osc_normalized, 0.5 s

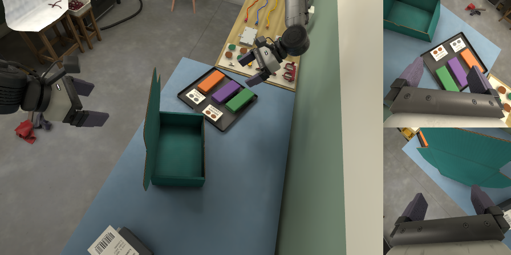R 251 -175 317, -26 67 -70, 93 36 0, 94. L 93 306 224, -6 -70 -71, -100 8 0, 94. Base. Camera 592 -30 723, -50 16 -85, 19 98 8

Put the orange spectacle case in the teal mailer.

[0.000, 0.000, 0.000, 0.000, 0.000, 0.000, -1.00, 0.002, -0.001, 0.001, 0.000, 0.000, 0.000, -1.00, 0.487, -0.299, 0.499]
